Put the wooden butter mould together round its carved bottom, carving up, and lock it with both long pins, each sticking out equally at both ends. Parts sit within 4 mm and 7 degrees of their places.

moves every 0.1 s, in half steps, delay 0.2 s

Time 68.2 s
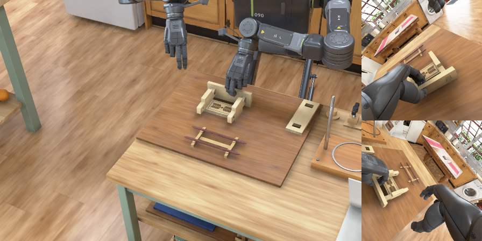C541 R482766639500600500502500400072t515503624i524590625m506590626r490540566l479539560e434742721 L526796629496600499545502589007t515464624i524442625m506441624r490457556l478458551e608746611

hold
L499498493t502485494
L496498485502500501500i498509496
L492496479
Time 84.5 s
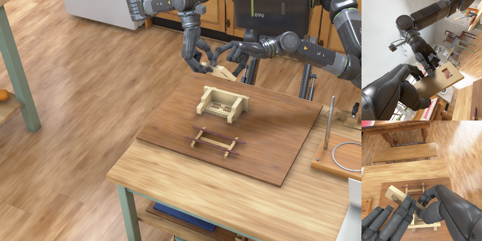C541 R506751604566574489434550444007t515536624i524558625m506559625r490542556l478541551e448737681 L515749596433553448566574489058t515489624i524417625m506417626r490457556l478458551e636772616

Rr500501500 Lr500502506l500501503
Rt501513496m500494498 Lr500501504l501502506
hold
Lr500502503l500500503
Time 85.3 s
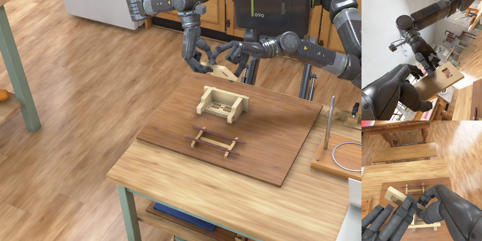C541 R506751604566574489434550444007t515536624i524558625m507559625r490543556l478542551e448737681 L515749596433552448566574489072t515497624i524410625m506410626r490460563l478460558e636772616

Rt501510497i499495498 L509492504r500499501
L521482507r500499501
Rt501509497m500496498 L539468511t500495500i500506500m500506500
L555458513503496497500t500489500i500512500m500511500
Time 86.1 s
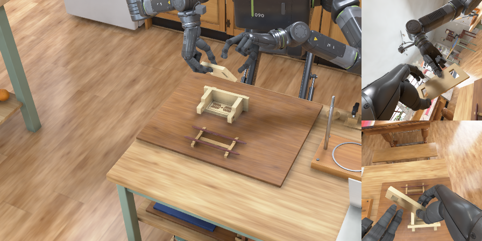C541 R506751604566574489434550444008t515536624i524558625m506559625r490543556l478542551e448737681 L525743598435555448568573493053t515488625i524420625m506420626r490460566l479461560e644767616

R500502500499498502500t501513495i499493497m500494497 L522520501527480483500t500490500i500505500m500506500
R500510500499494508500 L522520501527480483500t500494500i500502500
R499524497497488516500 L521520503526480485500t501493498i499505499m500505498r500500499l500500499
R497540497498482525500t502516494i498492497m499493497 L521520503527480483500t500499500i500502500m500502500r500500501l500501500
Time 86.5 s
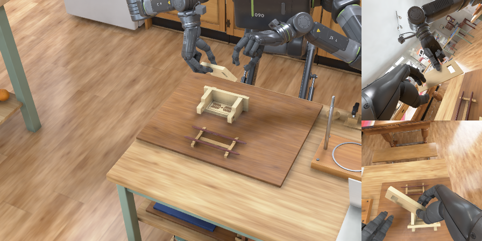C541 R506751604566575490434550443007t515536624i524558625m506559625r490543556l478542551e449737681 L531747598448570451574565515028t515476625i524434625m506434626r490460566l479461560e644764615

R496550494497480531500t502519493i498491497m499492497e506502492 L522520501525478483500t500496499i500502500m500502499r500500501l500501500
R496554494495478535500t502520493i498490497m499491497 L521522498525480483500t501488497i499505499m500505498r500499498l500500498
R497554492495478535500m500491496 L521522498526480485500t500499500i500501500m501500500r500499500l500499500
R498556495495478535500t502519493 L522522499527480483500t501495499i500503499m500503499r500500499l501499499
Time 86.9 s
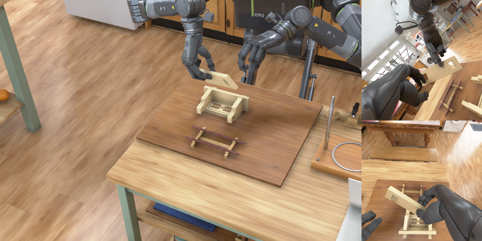C541 R505757603557582494434541437007t515536624i524558625m506558624r490543556l478542551e449738679 L535751599461582458577554534020t515472624i523436625m506436625r490460566l478461560e641761614

R496556494496478533500t502517493i498491496 L522522499527478483500t499506502i501497501m500496502r500500501l501500501
R496554494496476533500t501515495i498492497m499493497 L522522499527480483500m500497501
R496556494495476535500t501514495i498493497m499494497 L521522498527480483500r500500501
R498558495495478535500t501513496 L522522499527480483500
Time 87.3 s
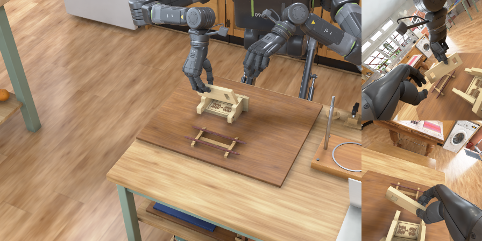C541 R503771601533594499438521425007t515536624i524558625m507558625r490543556l478542551e451739678 L540757598478593471576535555012t516466623i523439625m506439624r490460565l479461559e638758612

R497560497496480533500i499493498e507510490 L522522499526480485500
R498562499498480530500 L522524499526480485500e489488495
R501556503497486523500t502514495 L518520499522482485500
R505550509497492512500 L515514500518486488500
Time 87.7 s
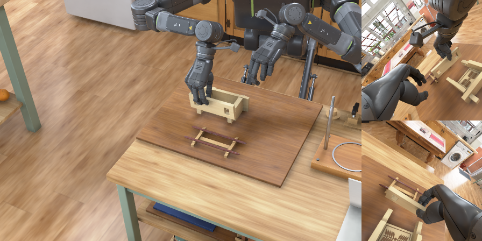C541 R502783600510599501447506415007t515536624i523558625m506558624r490543556l478542551e452742675 L545762598491599487569515570020t515470624i524436626m506435625r490460566l479461559e635756611

R506532511t501513496 L510508502512492492500
R503514508500500500500m499495498
Rt501512496 L502498501
Ri499494498
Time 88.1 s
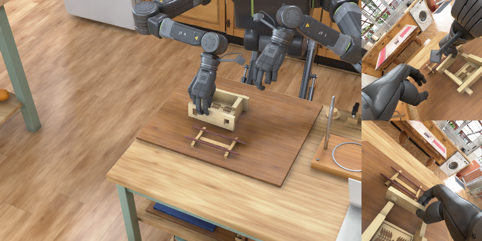C541 R501794601500600500453499412007t515536624i524558625m506558625r490543556l478542551e453746675 L548766598500600500563500578020t515470624i524436626m506435625r490460566l479461559e634754611

hold
Rt501512496m500495498
R501498503t501511496
hold
hold
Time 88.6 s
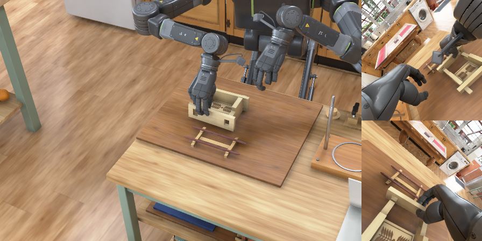C541 R502794601500600500453500412008t515536624i524558625m506559625r490543556l478542551e453746675 L549766598500600501563499578020t515470624i524436626m506435625r490460566l479461559e634754611

hold
Rt501513496m500494498
Rt501514495i499493497
R499498502i499492497m500493497
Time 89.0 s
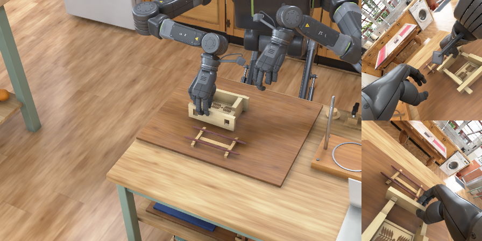C541 R502794601500600500453500412008t515536624i524558625m506559625r490543556l478542551e453746675 L549766598500600501563499578020t515470624i524436626m506435625r490460566l479461559e634754611

hold
hold
hold
R502502505498502499500
R504506511496504500500
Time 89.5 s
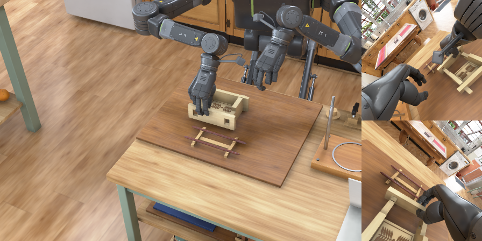C541 R501794601500600500453500412007t515536624i524558625m506558625r490543556l478542551e452746675 L549766598500600501563499578020t515470624i524436626m506435625r490460566l479461559e634754611

R504510515496506500500
R506508516
R507504514
R508500512
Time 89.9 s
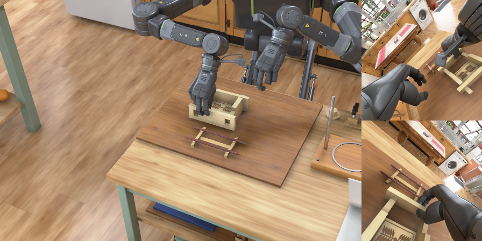C541 R502796602500600498451498413007t515536624i524558625m506558625r490543556l478542551e452747675 L549766598500600501563499578020t515470624i524436626m506435625r490460566l479461559e634754611

R506498511
R504498511
hold
hold
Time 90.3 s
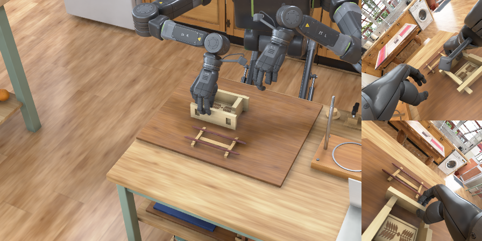C541 R503796605500600497450498413007t515536624i524558625m506558625r490543556l478542551e452748676 L549766598500600500563499578020t515470624i524436626m506435625r490460566l479461559e634754611

hold
hold
hold
R505498509
R511498516500502500500
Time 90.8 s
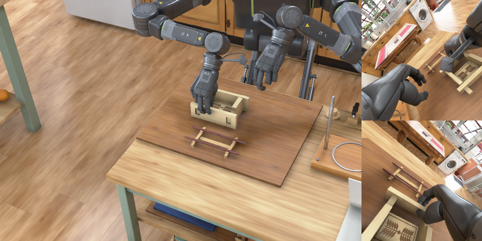C541 R503796605500600497450498413007t515536624i524558625m506558625r490543556l478542551e452748676 L549766598500600501563499578020t515470624i524436626m506435625r490460566l479461559e634754611

R514498523
R514498523e500494500
R512498523
R510498517501500498500t502514495
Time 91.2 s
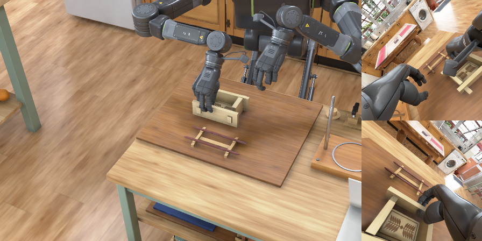C541 R505796608500600497449498414007t515536624i524558625m506558625r490543556l478542551e452748676 L549766598500600501563499578020t515470624i524436626m506435625r490460566l479461559e634754611

hold
hold
hold
Rt501507498i499496499m500496499
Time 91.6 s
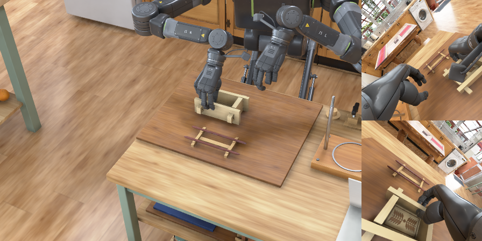C541 R506796611501600498449498414007t515536624i524558625m506558625r490543556l478542551e452747676 L549766598500600500563499578020t515470624i524436626m506435625r490460566l479461559e634754611

Rt499500500i500499500m500499500
Rt500499500i500501500m500501500
R501498503t500499500i500502500m500502500
Rt500499500i500503500m500503500
Rt500498500i500503500m500503500
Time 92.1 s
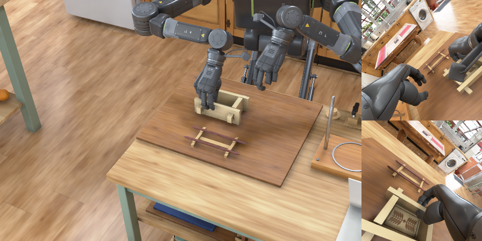C541 R506796611501600498449498414010t515534624i524559625m507559625r490543556l478542551e452747676 L549766598500600500563499578020t515470624i524436626m506435625r490460566l479461559e634754611

Rt500493500i500507500m500506500r500498504l501498502
Rr500499503l500499503
Rm500504500r500498507l501498506
Rl500500504
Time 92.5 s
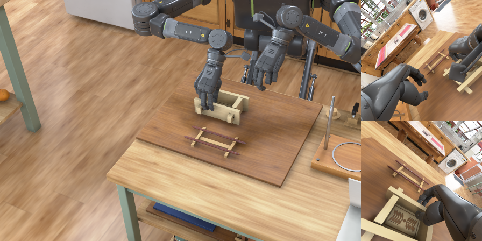C541 R506796611501600498449498414020t515530624i524564625m507565625r490542558l478541552e452747676 L549766598500600501563499578020t515470624i524436626m506435625r490460566l479461559e634754611

Rr500500504l500500502
Rr500500502l500500502
Rr500500502
hold
Rr500500502l501500501
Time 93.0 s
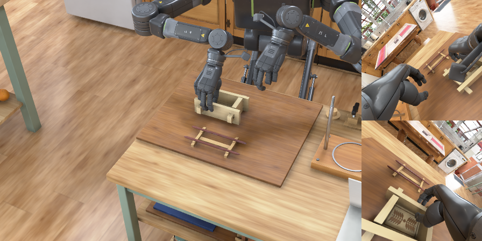C541 R506796611501600498449498414025t514527624i524567625m507567625r490541564l478540557e452747676 L549766598500600500563499578020t515470624i524436626m506435625r490460566l479461559e634754611

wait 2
R502482501l500499501
R501466503t501497500i499503500m500503500
R503452508496498494500t501491500i499509500m500508500
R506454516491498485500t500486500i500513500m500513500 L500500500t500499500i500501500
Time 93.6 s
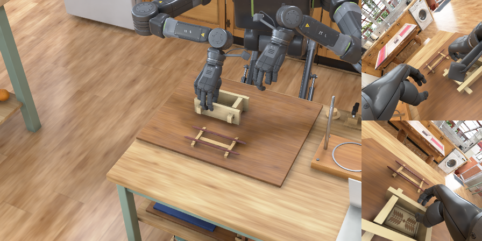C541 R506794611501600498449498414026t515527624i524567625m507567625r490541566l479539559e452747676 L549766598500600501563499578020t515470624i524436626m506435625r490460566l479461559e634754611

R509468524489496475500t500483500i500516500m500516500 L492508492500498500500m500501500
R512488527487496470500t500482500i500517500m500518500 L484518482500496500500
R513500530486496468500t500482500i500518500m500518500 L471534466500492500500
R512500527485496469500t500483500i500516500m500518500 L463546451497490501500
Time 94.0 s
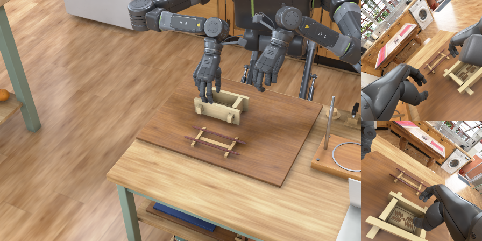C541 R508787614512599492451499413057t515511624i524583626m507583625r490541566l478539560e448745681 L548767597500600501562499579018t515470624i524437626m506436625r490460566l479461559e633754611

R510498522487498475500t500488499i500509500 L456556441497488501500
R508500517492498483500i500505499e486506533 L453558438497488501500
L454560436499488502500
L454560436499488502500
